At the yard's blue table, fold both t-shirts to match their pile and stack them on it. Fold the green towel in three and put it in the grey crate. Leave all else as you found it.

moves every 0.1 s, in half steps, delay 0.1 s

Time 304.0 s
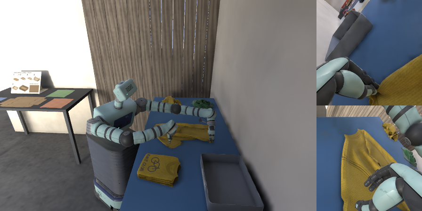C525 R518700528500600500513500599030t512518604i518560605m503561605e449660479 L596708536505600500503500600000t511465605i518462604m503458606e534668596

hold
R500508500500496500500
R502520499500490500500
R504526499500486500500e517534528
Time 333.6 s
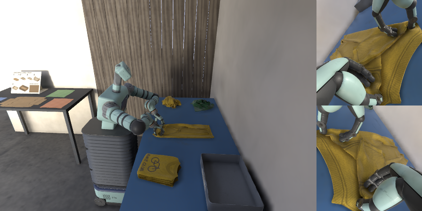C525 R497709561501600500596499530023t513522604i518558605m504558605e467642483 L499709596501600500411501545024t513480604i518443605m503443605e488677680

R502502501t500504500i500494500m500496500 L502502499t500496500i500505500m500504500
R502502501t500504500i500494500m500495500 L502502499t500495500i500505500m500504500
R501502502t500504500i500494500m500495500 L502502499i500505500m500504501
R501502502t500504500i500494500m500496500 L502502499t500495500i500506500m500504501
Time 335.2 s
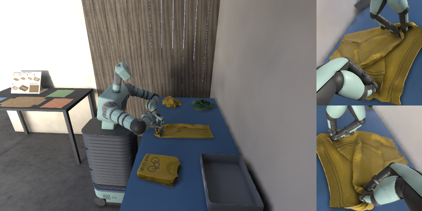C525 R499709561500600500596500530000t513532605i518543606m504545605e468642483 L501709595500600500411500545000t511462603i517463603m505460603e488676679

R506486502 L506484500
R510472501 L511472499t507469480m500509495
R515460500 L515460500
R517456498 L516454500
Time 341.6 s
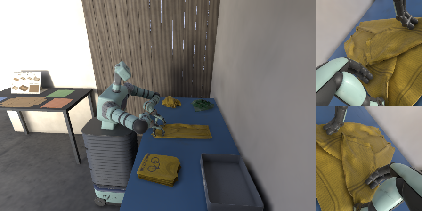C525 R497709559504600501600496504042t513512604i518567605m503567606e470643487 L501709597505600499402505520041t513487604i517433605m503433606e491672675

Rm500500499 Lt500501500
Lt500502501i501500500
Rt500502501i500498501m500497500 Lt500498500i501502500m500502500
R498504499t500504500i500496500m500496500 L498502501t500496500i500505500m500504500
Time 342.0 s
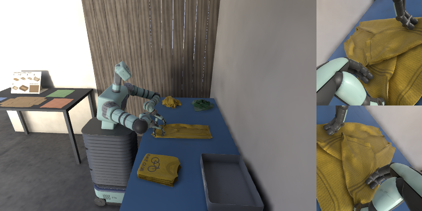C525 R497709559504600501600496504042t513512604i518567605m503567605e470643487 L501709597504600499402504520041t513487604i517434605m503434605e491672675

Ri500495500
R498504499t500504500i500495500m500495500 L498502501t500496500i500504500m500504500
R496504499t500504500i500496500m500495500 L496502501t500496500i500504500m500504500
Rt500504500i500496500 Li500504500m500504500
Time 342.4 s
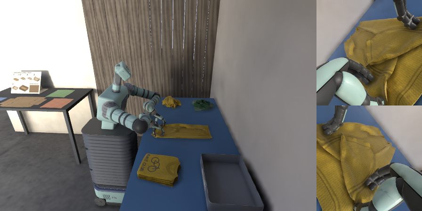C525 R497709559504600501600496504036t513514604i518562605m503562605e470643487 L501709597504600499402504520035t513486604i518438605m503437605e491672675

R498504499t500504500i500495500m500495500 Lt500496500i500504500m500504500
R498504499t500504500m500495500 L498502501t500496500i500504500m500504500
R496504499t500504500i500495500m500495500 L496502501i500504500m500504500
Rt500505500i500495500m500495500 Lt500496500i500505500m500504500
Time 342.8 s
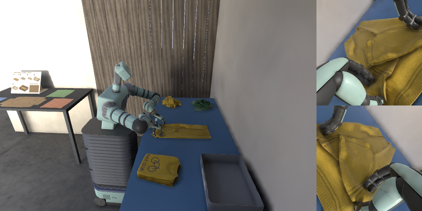C525 R496709559504600501600496504029t513516604i518558605m504557605e470643487 L500709597504600499402504520029t513483604i518442605m503442605e491672675

R498504499i500495500m500495500 L498504501t500496500i500505500m500504500
R498504499t500505500i500495500m500495500 L498504501t500496500i500505500m500504500
R496504501i500494500m500495500 L496502501t500496500i500505500m500504500
Rt500505500i500494500m500495500 Lt500495500i500506500m500504500
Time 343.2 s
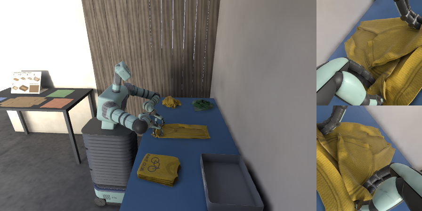C525 R496709559504600501600496504022t513518604i518553606m504553605e470644486 L500709597504600499402505520023t513481604i518446606m503446605e491673675

Rt500505500i500494500m500495500 L498504501t500495500i500506500m500505500
R496506499t500505500i499493500m500494500 L496504501t500495500i500507499m500505500
Rt500506500i499492499m500494500 Lt500494500i500507499m500505500
Rt500506500i500491499m500494500 Lt500494500i500508499m500505500
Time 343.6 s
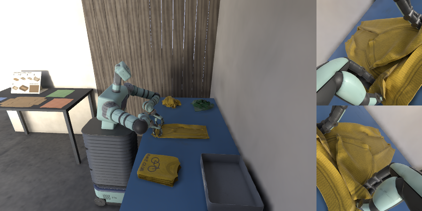C525 R496709559505600501600495504014t512521605i518548607m504548606e470644486 L500709597505600499402505520016t513479605i518451606m503450605e491673675

Rt500502500i500491498m500493499 Lt500496500m500506500
R498506499m500495499 Lt500499500i500507499m500506500
Rt502517495i498490496m500494497 Lt500499499i500507498m500507499
Rt503531488i497483491m501491494 Lt500489498i499506498m500504498
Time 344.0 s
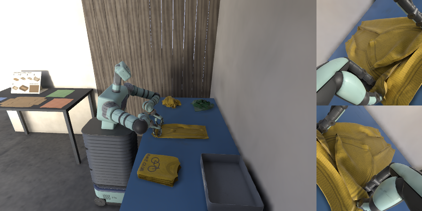C525 R495709559505600501600495504008t512522605i518541605m503543606e470644487 L500709597505600499402505520011t513479605i518456606m503453606e491673675

Rt505540481i497476486m501488492 Lt502475492i498513494m501508496
Rt505537481 Lt504463484i497520489m501511493
Lt505462480i497523486m501512493
Rt505537481i497476485m500487493 Lt505464481
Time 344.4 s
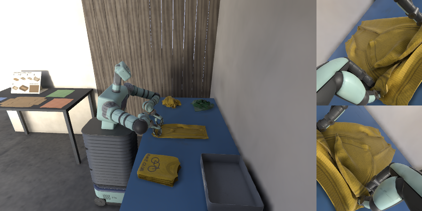C525 R495709559505600501600495504003t512526604i518541605m504542605e470644487 L499709597505600499402505520003t513473604i517459605m504456605e491673675

R502498499 L502498501
R507490498500498500500i496475485m501486493 L504488501499502502500t505464481i497524486m502512494
R511480499499496502500 L510478501
R513468499499496502500 L513468499501504502500t505464480
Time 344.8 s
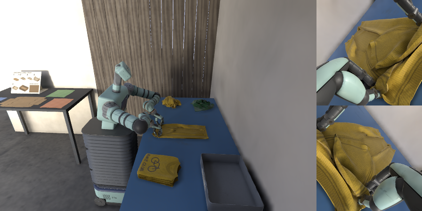C525 R497708559504600501600496505002t513526604i518541605m504542606e470643486 L501708597504600499402504521001t513472604i518459605m502458604e492672675

R515462500499496502500t505538480i496475484m502485491 L513464499501506502500t505463480i496525485m503512494
R515462500499496502500 L515462500501504502500
R515464500499496502500 L515464500501504502500
R515464500499496502500t505539480 L515464500501504502500t504462479i496526484m502512493
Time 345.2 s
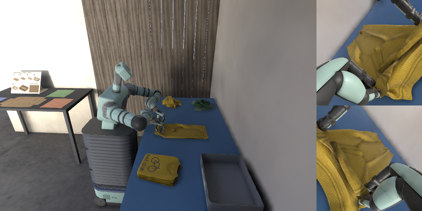C525 R500700559502600500600498508002t512526604i518540605m503541606e469637485 L504700597502600500403502524001t514472604i518459605m502459605e494666676

R513470499499496502500 L513470499499504502500
R509478498499496502500 L508478500m502512493
R504486501 L504486501500502500500
hold
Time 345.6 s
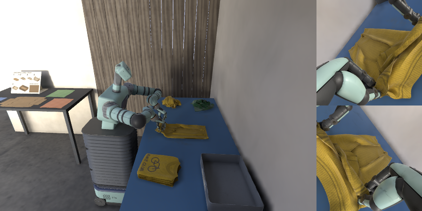C525 R503695558501600500599499511002t513526605i518541605m503542606e467632484 L507695597501600500404500527001t514472604i518459605m504459605e495662676

hold
R498498499
hold
R502494501 L502492501
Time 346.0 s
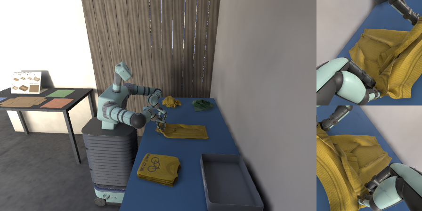C525 R503695558500600500599500511002t513526605i518541605m503542606e467632484 L507695597500600500404500527001t514472604i518459605m503459605e495662677

R513478499 L513476499
R525458499501500498500 L525460499501500498500
R538442498499502496500 L538442498499500496500e507476498
R544432498499502496500 L544430498499500496500e507470496
